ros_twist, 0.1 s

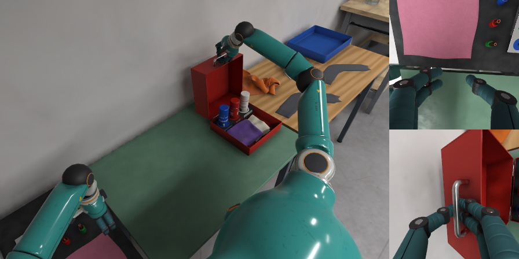R 681 -503 330, 64 -17 -75, -76 1 -65, 0, tips 0 -3 143, 12 8 146, -12 3 146. L 451 273 161, 0 0 -100, 100 0 0, 40, tips 0 29 146, 12 -28 147, -12 -28 147. Base. Camera -43 319 948, 53 -48 -70, -69 -73 -2

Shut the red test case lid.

right_twist: {linear: {x: -0.234, y: 0.005, z: 0.011}, angular: {x: 0.11, y: 0.01, z: 0.10}}
right_gripper: {position: 0.000}
right_thumb: {thumb_x: 0.000, thumb_y: 0.000, thumb_z: 0.000}
right_index: {index_x: 0.000, index_y: 0.000, index_z: 0.000}
right_middle: {middle_x: 0.000, middle_y: 0.000, middle_z: 0.000}
left_twist: {linear: {x: 0.000, y: 0.000, z: 0.000}, angular: {x: 0.00, y: 0.00, z: 0.00}}
left_gripper: {position: 0.040}
left_thumb: {thumb_x: 0.000, thumb_y: 0.000, thumb_z: 0.000}
left_index: {index_x: 0.000, index_y: 0.000, index_z: 0.000}
left_middle: {middle_x: 0.000, middle_y: 0.000, middle_z: 0.000}
cmd_vel: {linear: {x: 0.000, y: 0.000}, angular: {z: 0.00}}
